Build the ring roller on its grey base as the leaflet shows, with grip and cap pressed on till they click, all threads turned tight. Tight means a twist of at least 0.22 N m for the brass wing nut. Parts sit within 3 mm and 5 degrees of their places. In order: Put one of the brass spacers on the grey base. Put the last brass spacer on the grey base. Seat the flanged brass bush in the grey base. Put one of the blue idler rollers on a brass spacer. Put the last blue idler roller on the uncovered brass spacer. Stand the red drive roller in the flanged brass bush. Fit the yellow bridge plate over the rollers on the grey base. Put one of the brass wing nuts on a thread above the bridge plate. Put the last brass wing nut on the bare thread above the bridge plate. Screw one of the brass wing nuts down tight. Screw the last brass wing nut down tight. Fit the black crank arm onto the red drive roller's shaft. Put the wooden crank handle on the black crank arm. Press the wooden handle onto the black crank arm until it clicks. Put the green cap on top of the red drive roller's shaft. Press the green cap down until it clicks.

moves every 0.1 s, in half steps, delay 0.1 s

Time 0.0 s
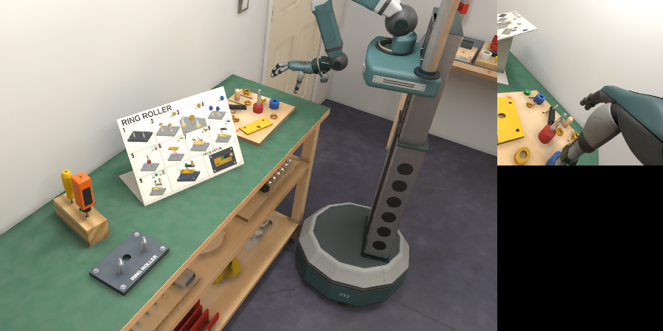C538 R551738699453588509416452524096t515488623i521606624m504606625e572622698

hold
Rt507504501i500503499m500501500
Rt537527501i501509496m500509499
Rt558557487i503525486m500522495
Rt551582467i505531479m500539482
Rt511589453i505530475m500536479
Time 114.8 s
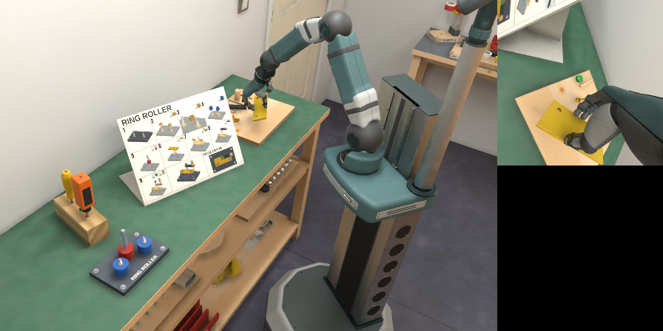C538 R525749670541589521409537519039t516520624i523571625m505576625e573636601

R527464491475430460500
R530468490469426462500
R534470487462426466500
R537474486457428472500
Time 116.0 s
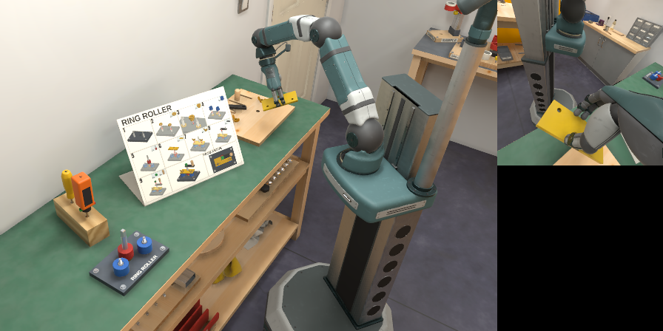C538 R546735662535592518503518402039t515520624i523571625m504576625e569646613

R522492491477472514500
R520492491481476512500
R518494492485478513500
R517494493489482512500
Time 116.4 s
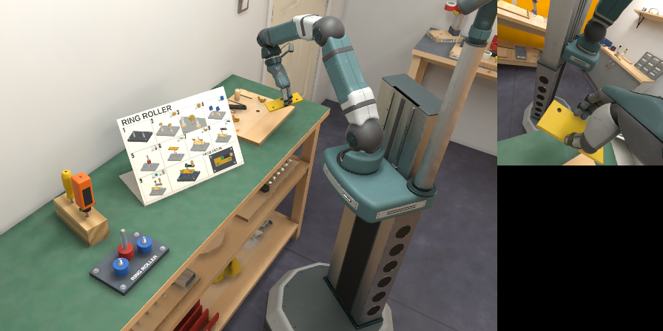C538 R551734660523597509523504403039t515520624i523571625m504576625e571646613

R515494493491484511500
R513494494493486511500
R511494494494488508500
R507496496496494506500
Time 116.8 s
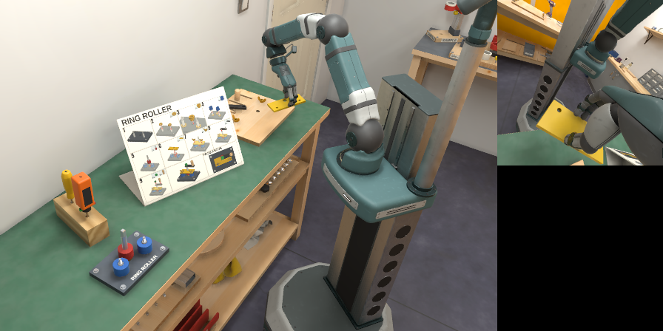C538 R553733658513599505534500406039t515520624i523571625m504576625e574644612

hold
R500496500500500500500
R500496500
B500500501
B500500507
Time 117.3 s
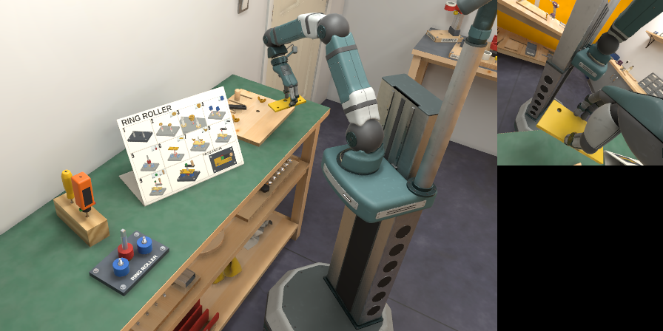C538 R554733658512599504536499407039t515520624i523571625m504576625e574643612

B500500518
B500500532
R499496498 B500500544
B500500555
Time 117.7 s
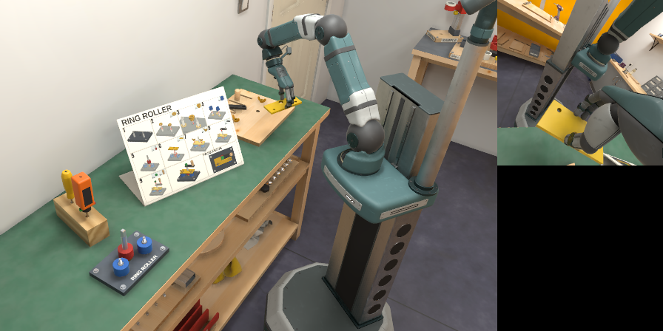C538 R548733653512599504542499409039t515520624i523571625m504576625e572643610

B500500563
R500498498 B500500569
B500500573
B500500575
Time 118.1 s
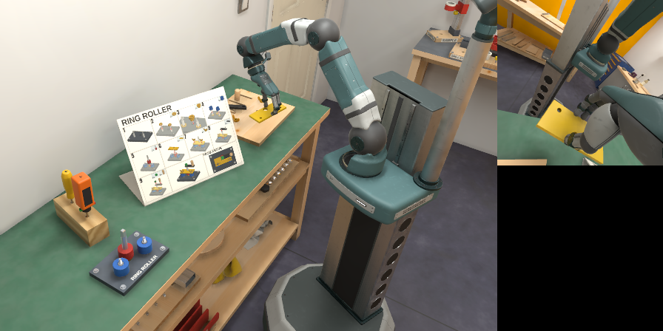C538 R532733638511599507559499419039t515520624i523571625m504576625e565643601

B500500575
B500500572
B500500567
B500500559
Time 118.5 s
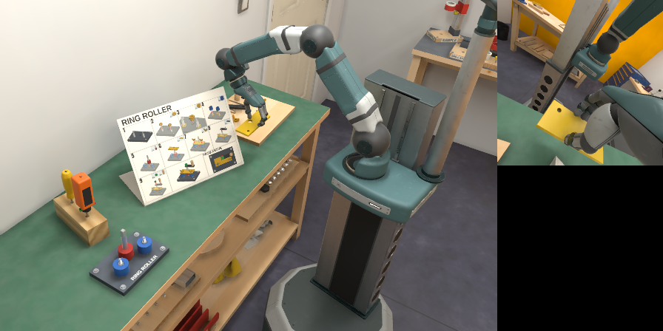C538 R519733617509599509576499434039t515520624i523571625m504576625e559643588

B500500550
B500500539
R501496502 B500500526
B500500513
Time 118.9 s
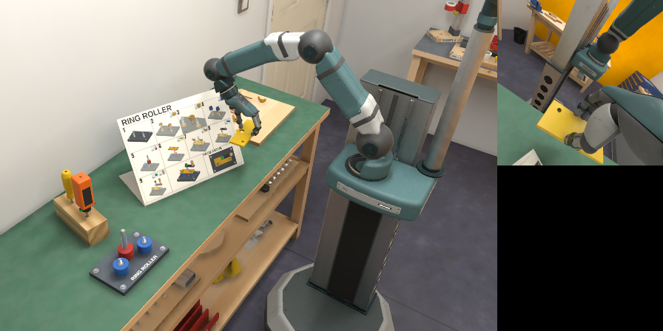C538 R513733603508599510584499446039t515520624i523571625m504576625e556643579

R503496505 B502500504
B507500500
B515500499
B523500499
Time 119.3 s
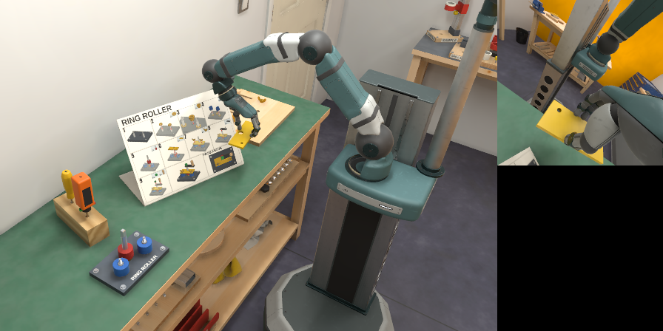C538 R512733601507599510585499447039t515520624i523571625m504576625e556643577

B530500500
B536500500
B542500500
B548500500
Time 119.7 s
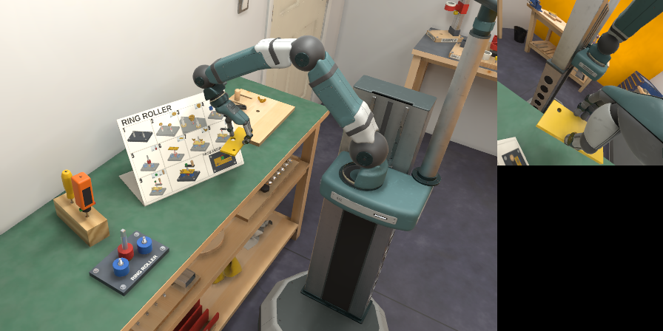C538 R505733589507599510585499447039t515520624i523571625m504576625e549643566

B554500501
B558500501
B562500501
B566500501
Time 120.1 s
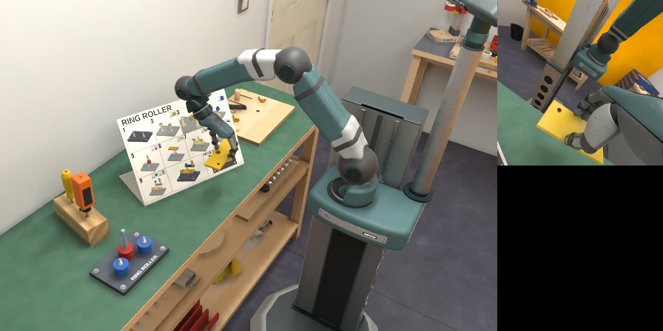C538 R492733568507599510585499447039t515520624i523571625m504576625e538643546

B569500500
B570500500
B571500500
B572500501
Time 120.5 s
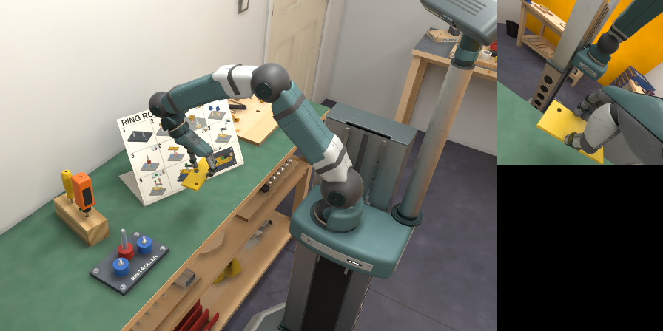C538 R477733542507599510585499447039t515520624i523571625m504576625e522643521

B571500501
B570500501
B568500500
B565500500
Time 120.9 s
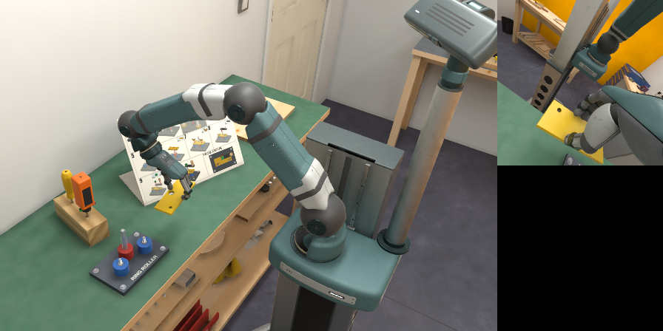C538 R461733515507599510585499447039t515520624i523571625m504576625e507643494

B562500501
B557500501
B553500500
B547500500
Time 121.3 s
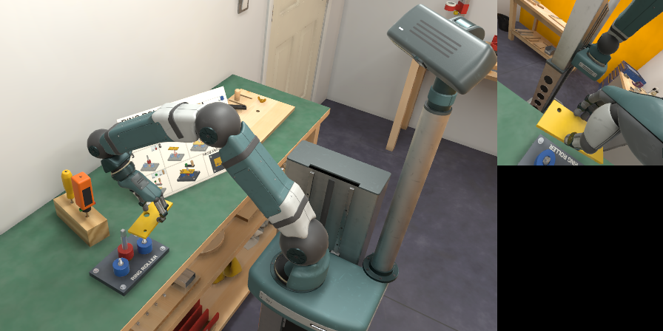C538 R447733492507599510585499447039t515520624i523571625m504576625e493643470

B542500500
B535500500
B529500500
B521500501
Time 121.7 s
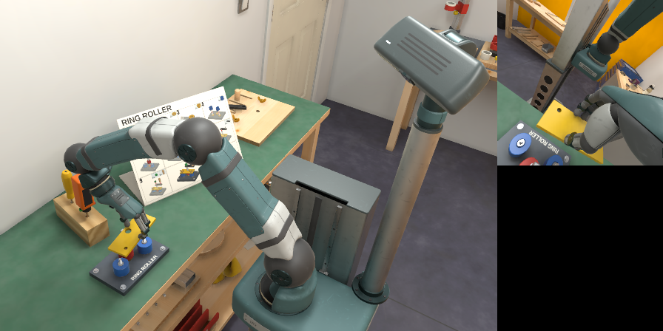C538 R438733477507599510585499447039t515520624i523571625m504576625e483643454

B514500501
B507500500
hold
hold
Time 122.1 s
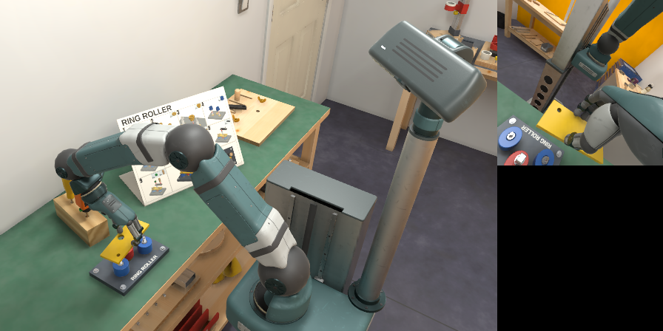C538 R436733472507599510585499447039t515520624i523571625m504576625e480643448

hold
hold
R497500509500502500500
R494506523500504500500
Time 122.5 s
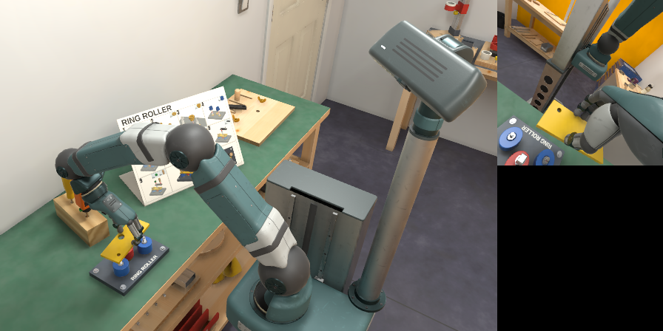C538 R436733473507599510585499447039t515520624i523571625m504576625e480643448

R489514543499508502500
R487518555499510502500
R488522559500512500500
R489524555500510500500
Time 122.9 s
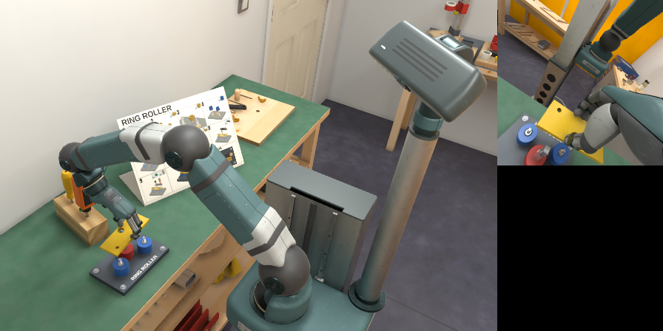C538 R433737482507599509581499442039t515520624i523571625m504576625e477648454

R492524540499506502500
R497520520499504502500
R498508506
R500500500
